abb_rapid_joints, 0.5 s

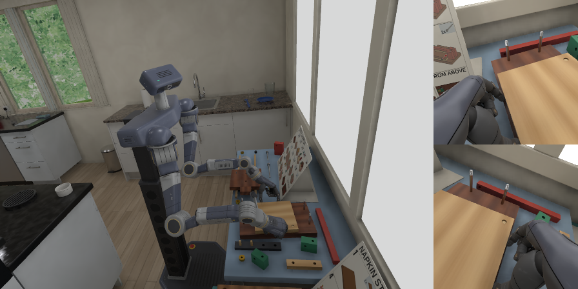R joints 63 33 -59 83 50 -65 -2, 535 -271 47, -3 35 -94, 100 5 -2, 43, tips 10 7 124, 14 86 125, 6 44 73, -10 40 65, -21 39 59. L joints 102 -39 -103 84 -15 -54 9, 520 -70 46, 2 -47 -88, -100 -9 3, 44, tips 11 -7 124, 13 -88 125, 6 -43 72, -10 -40 64, -21 -39 58. Torso joints 660. Base. Camera 502 -1082 887, -19 88 -43, 98 15 -13
T_ROB_R: MoveAbsJ [63.2,32.5,-59.5,82.7,49.9,-64.6,-2.0], vmax, fine, tool0;
T_ROB_R: g_MoveTo 43.2;
T_ROB_R: Set_thumb [10.3,6.9,124.1];
T_ROB_R: Set_index [13.5,86.4,125.1];
T_ROB_R: Set_middle [6.2,43.8,72.7];
T_ROB_R: Set_ring [-10.1,40.4,64.5];
T_ROB_R: Set_little [-21.3,39.0,58.5];
T_ROB_L: MoveAbsJ [102.4,-38.8,-102.6,83.9,-15.3,-54.3,9.3], vmax, fine, tool0;
T_ROB_L: g_MoveTo 44.0;
T_ROB_L: Set_thumb [10.6,-6.6,124.3];
T_ROB_L: Set_index [12.9,-87.7,125.0];
T_ROB_L: Set_middle [6.3,-43.4,72.5];
T_ROB_L: Set_ring [-9.9,-40.3,64.5];
T_ROB_L: Set_little [-21.3,-39.0,58.4];
Set_torso [659.9];
Set_base [0.0,0.0,0.0];

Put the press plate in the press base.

T_ROB_R: MoveAbsJ [62.9,33.6,-59.0,81.0,52.0,-64.8,-4.5], vmax, fine, tool0;
T_ROB_R: g_MoveTo 41.9;
T_ROB_R: Set_thumb [14.8,7.4,124.5];
T_ROB_R: Set_index [15.4,85.5,125.4];
T_ROB_R: Set_middle [6.2,43.8,72.6];
T_ROB_R: Set_ring [-10.3,40.7,65.1];
T_ROB_R: Set_little [-21.2,39.4,59.1];
T_ROB_L: MoveAbsJ [103.0,-38.3,-102.7,84.1,-13.8,-55.1,7.7], vmax, fine, tool0;
T_ROB_L: g_MoveTo 42.4;
T_ROB_L: Set_thumb [16.0,-6.8,124.7];
T_ROB_L: Set_index [15.1,-85.1,125.8];
T_ROB_L: Set_middle [6.3,-43.4,72.4];
T_ROB_L: Set_ring [-9.9,-40.4,64.2];
T_ROB_L: Set_little [-21.1,-38.9,58.4];
